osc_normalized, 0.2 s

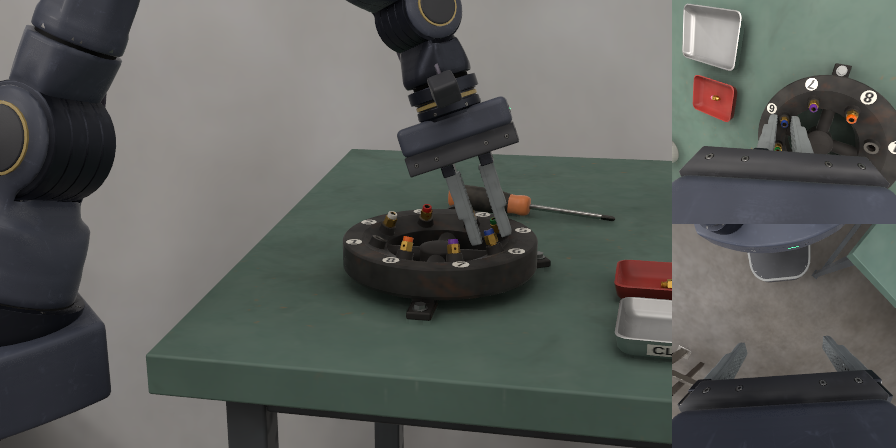R 377 12 295, 0 0 -100, 0 100 0, 110. L 236 597 63, 34 16 -93, -51 -80 -32, 19. Camera 1119 -15 408, -85 43 -30, 45 89 -2

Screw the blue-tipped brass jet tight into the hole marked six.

[0.000, 0.000, 0.000, 0.000, 0.000, 0.000, -1.00, -0.003, -0.003, -0.002, -0.229, -0.111, 0.606, 0.73]
